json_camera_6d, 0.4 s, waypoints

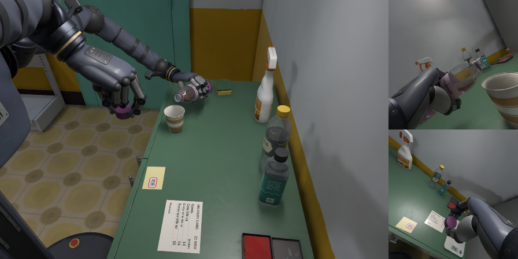R -143 -42 523, 1 76 65, 100 5 -7, 24, tips 15 27 124, 23 66 126, 6 66 125, -10 43 55, -22 42 51. L 12 -116 1003, 48 88 1, -63 34 70, 31, tips 16 -24 123, 21 -72 125, 4 -68 123, -12 -71 122, -27 -74 109. Camera 1506, -2 -76 -65
{"right": {"position": [-0.143, -0.042, 0.523], "rotation": [0.086, -0.647, 0.758, 0.996, 0.045, -0.075], "gripper": 0.024, "thumb": [0.015, 0.027, 0.124], "index": [0.023, 0.066, 0.126], "middle": [0.006, 0.066, 0.125], "ring": [-0.010, 0.043, 0.055], "little": [-0.022, 0.042, 0.051]}, "left": {"position": [0.012, -0.116, 1.003], "rotation": [-0.611, 0.339, -0.715, -0.630, 0.337, 0.699], "gripper": 0.031, "thumb": [0.016, -0.024, 0.123], "index": [0.021, -0.072, 0.125], "middle": [0.004, -0.068, 0.123], "ring": [-0.012, -0.071, 0.122], "little": [-0.027, -0.074, 0.109]}}

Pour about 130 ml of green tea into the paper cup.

{"right": {"position": [-0.143, -0.042, 0.523], "rotation": [0.086, -0.647, 0.757, 0.996, 0.045, -0.075], "gripper": 0.009, "thumb": [0.017, 0.054, 0.115], "index": [0.021, 0.050, 0.120], "middle": [0.006, 0.053, 0.120], "ring": [-0.011, 0.043, 0.056], "little": [-0.021, 0.041, 0.051]}, "left": {"position": [0.014, -0.122, 1.004], "rotation": [-0.625, 0.449, -0.639, -0.577, 0.286, 0.765], "gripper": 0.012, "thumb": [0.018, -0.049, 0.116], "index": [0.021, -0.057, 0.122], "middle": [0.004, -0.064, 0.123], "ring": [-0.012, -0.067, 0.122], "little": [-0.027, -0.072, 0.109]}}
